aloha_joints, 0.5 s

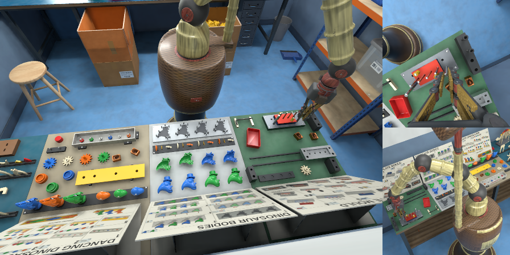R joints -54 33 31 81 0 35 81, 390 501 83, 0 -1 -100, 44 90 -1, 11. Torso joints 278. Base. Camera 877 -134 800, -56 10 -83, 14 99 2
[-0.950, 0.572, 0.540, 1.415, -0.007, 0.615, 1.414, 0.09, 0.278, 0.000, 0.000, 0.000]

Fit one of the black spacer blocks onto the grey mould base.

[-0.947, 0.548, 0.532, 1.425, -0.006, 0.638, 1.415, 0.12, 0.278, 0.000, 0.000, 0.000]
